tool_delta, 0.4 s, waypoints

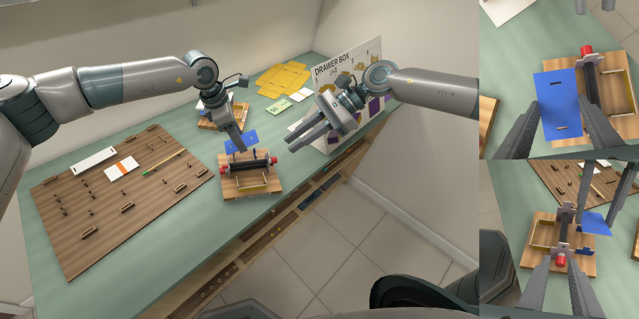R 150 447 445, -70 71 -12, -17 0 99, 28. L 2 478 489, 36 93 6, 18 0 -98, 59. Base. Camera 577, 0 76 65, 100 0 0

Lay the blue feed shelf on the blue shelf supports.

R500500501 L500503517500501501495
